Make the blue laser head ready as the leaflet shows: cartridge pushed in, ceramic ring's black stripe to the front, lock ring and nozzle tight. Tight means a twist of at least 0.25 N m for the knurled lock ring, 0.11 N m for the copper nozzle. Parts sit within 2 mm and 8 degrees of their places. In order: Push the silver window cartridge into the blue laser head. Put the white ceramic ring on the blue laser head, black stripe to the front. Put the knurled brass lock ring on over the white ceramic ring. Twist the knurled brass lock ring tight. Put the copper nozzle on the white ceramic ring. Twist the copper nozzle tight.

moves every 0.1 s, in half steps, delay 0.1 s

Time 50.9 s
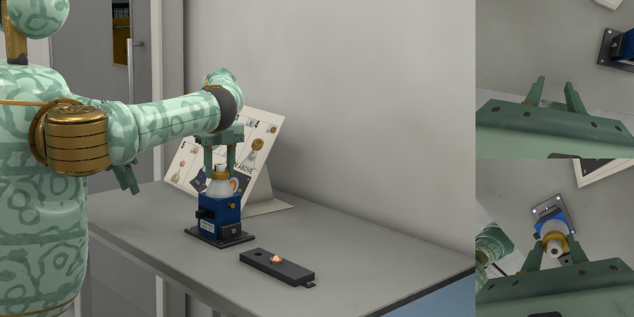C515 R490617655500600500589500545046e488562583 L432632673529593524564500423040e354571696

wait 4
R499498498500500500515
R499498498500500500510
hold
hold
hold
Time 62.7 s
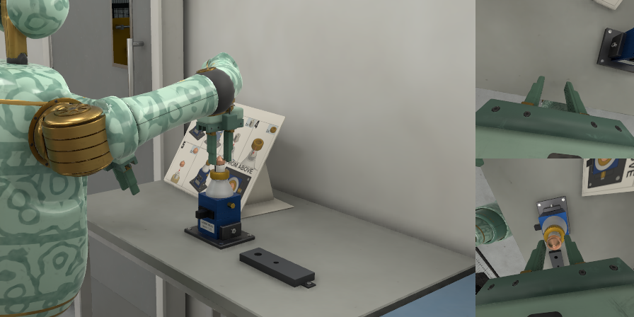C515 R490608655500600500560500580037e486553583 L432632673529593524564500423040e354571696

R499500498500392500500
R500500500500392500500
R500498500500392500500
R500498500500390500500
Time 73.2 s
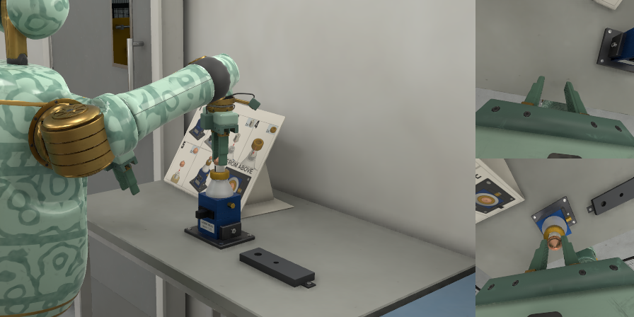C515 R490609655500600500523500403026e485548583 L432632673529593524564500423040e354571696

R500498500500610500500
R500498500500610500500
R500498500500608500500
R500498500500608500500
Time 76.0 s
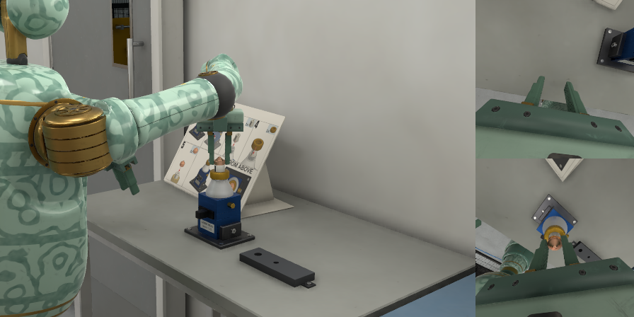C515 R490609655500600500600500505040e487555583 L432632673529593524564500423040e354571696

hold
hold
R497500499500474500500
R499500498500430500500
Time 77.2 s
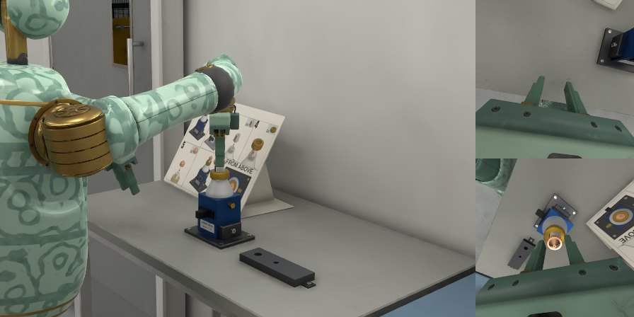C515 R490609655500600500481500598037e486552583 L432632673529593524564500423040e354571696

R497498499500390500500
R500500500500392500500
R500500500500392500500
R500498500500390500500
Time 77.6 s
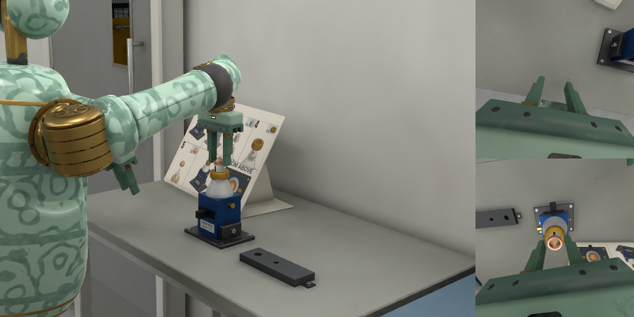C515 R490609655500600500414500552037e486551583 L432632673529593524564500423040e354571696

R499498498500390500500
R499498498502392499500
R501498497500392500500
R500500500500392500500
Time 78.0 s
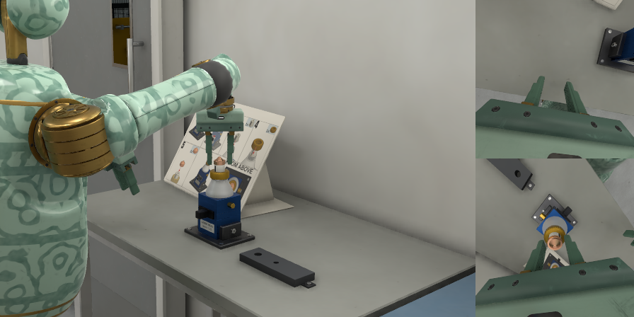C515 R490609655500600500404500471037e485549583 L432632673529593524564500423040e354571696

R498500501500392500500
R499498498500390500500
R499498498500412500500
R501500497500452500500
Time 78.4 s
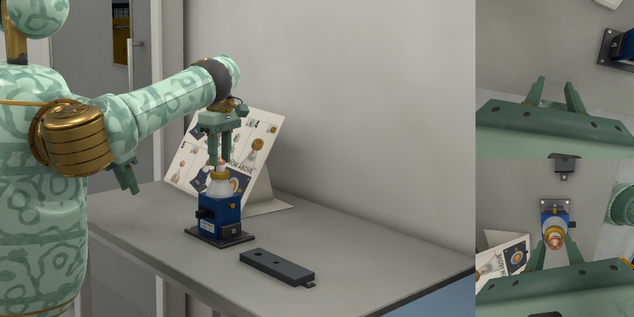C515 R490609655500600500452500412037e485549583 L432632673529593524564500423040e354571696

R500500500498482501500
hold
R499498498500500500500
R499498498
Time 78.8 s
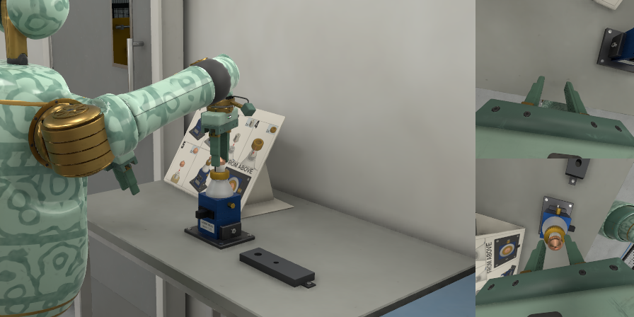C515 R490609655500600499459500409037e485549583 L432632673529593524564500423040e354571696

R499498498500500500482
hold
hold
hold
R500500500500524500500
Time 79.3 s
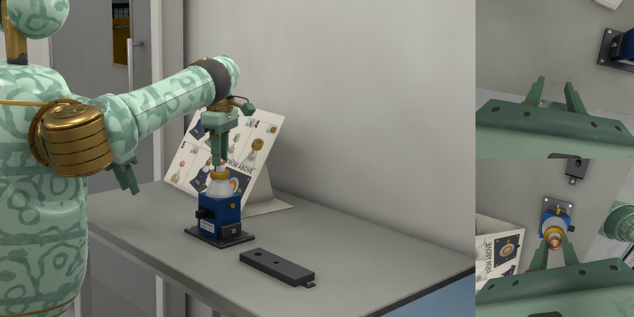C515 R490609655500600499459500409027e485549583 L432632673529593524564500423040e354571696

R500500500500566500490
R500500500502594499500
R500500500502604499500
R500500500500604500500
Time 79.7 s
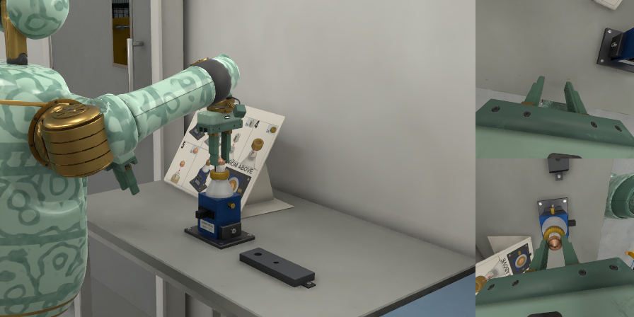C515 R490609655500600500419500442026e485549583 L432632673529593524564500423040e354571696

R500500500500604500500e504510498
R500500500500604500500
R500500500500604500500
R501500502500604500500
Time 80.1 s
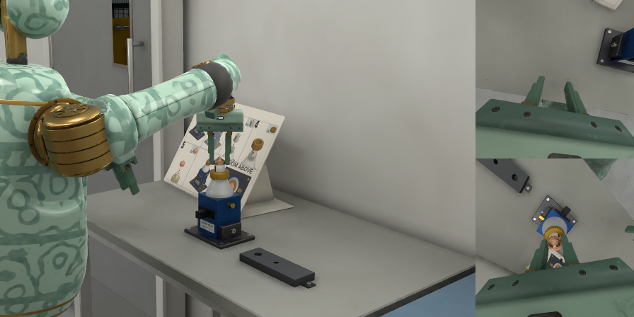C515 R490609655500600500402500518026e486551583 L432632673529593524564500423040e354571696

R501500502500604500500
R503500501499604498500
R503500501499604498500
R503500501501604497500
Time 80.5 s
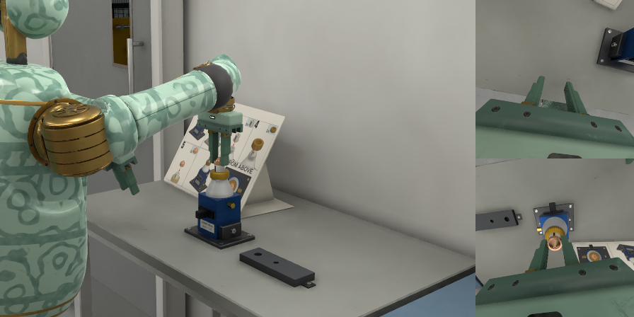C515 R490609655499600500444500583026e486552583 L432632673529593524564500423040e354571696

R503500501501604497500
R503500501500604500500
R502498499500604500500
R502498499500598500500
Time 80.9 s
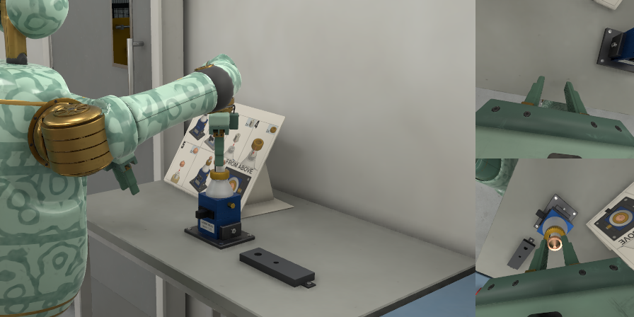C515 R490609655500600500520500598026e486553583 L432632673529593524564500423040e354571696

R502498499500588500500
R502498499499574498500
R502498499500558500500
R502498499500544500500
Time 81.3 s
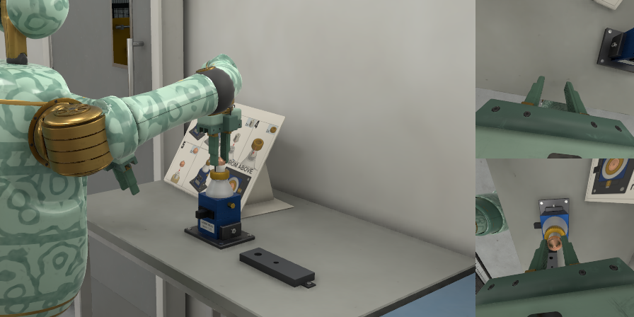C515 R490609655500600500573500568026e487553583 L432632673529593524564500423040e354571696

R502498499500534500500
R502498499500524500500
hold
hold
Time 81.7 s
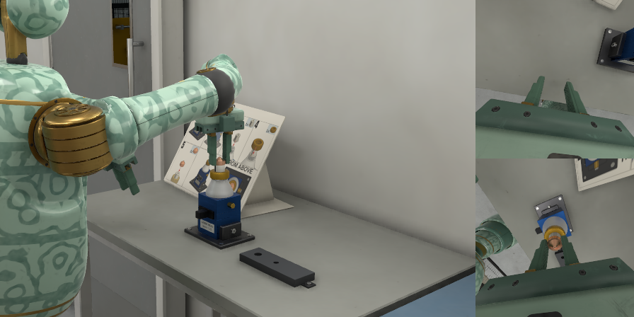C515 R490609655500600500587500550026e487554583 L432632673529593524564500423040e354571696

R502498499500500500519
hold
hold
hold
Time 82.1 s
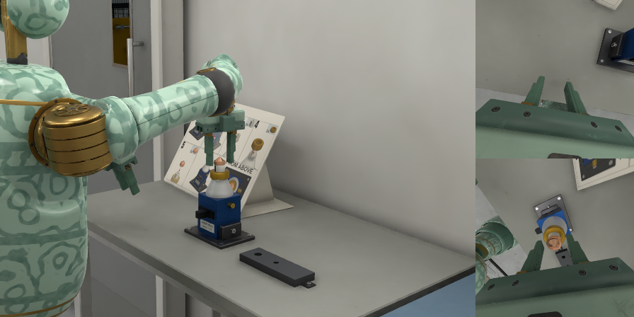C515 R490609655500600500587500550045e487554583 L432632673529593524564500423040e354571696

R499496498500500500515
R499480498
R500460496
R503448476
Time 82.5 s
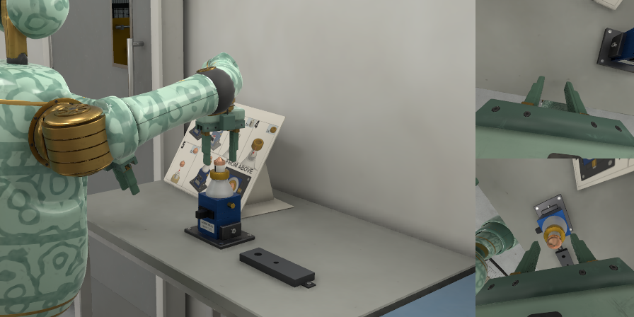C515 R490606655500600500587500550060e486551582 L432632673529593524564500423040e354571696

R508444452
R513456432e552476436
R515470419
R514480424
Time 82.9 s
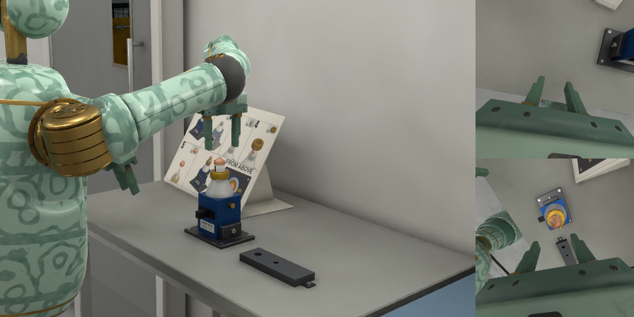C515 R492596644500600501587500550060e497545569 L432632673529593524564500423040e354571696

R511484435
R507484451497500499500
R506484465
R503490480
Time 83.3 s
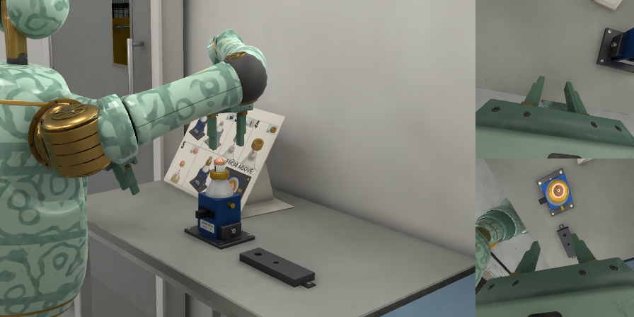C515 R495593631501600500587499550060e502543559 L432632673529593524564500423040e354571696

hold
hold
hold
hold
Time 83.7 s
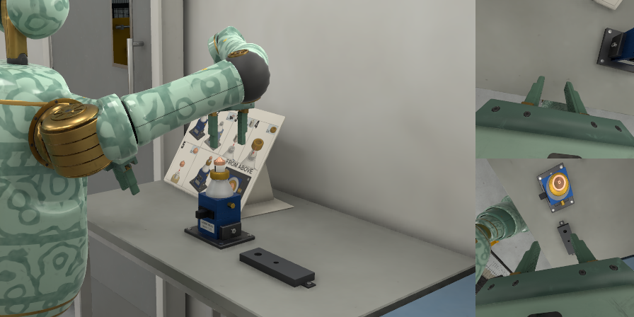C515 R495592630500600500587500550060e502542558 L432632673529593524564500423040e354571696

hold
hold
hold
hold
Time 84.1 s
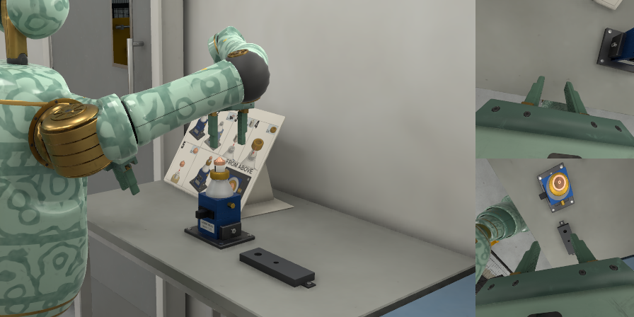C515 R495592630500600499587500550060e502542558 L432632673529593524564500423040e354571696

hold
hold
hold
hold
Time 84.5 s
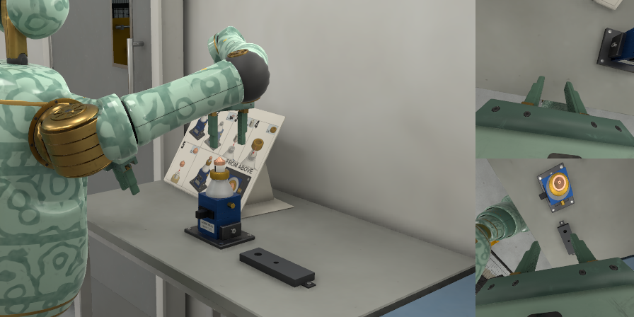C515 R495592630500600499587500550060e502542558 L432632673529593524564500423040e354571696

done
